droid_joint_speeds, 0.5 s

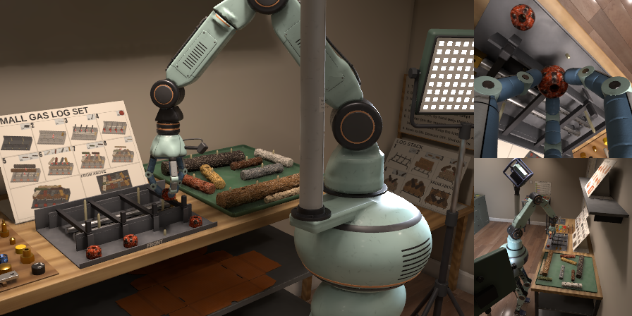R joints -44 28 111 4 39 -62, 310 336 114, -9 6 -99, -21 98 8, 29, tips 0 -22 146, 20 11 146, -19 11 146. Torso joints 317. Base. Camera -848 1095 636, 73 -62 -30, -64 -77 3

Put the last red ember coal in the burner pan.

[-0.09, 0.24, -0.03, 0.07, -0.19, -0.22, 0.90, 0.000, 0.000, 0.000, 0.000, 0.000, 0.000, 0.000, 0.000, 0.000, 0.000, 0.000, 0.000, 0.000]
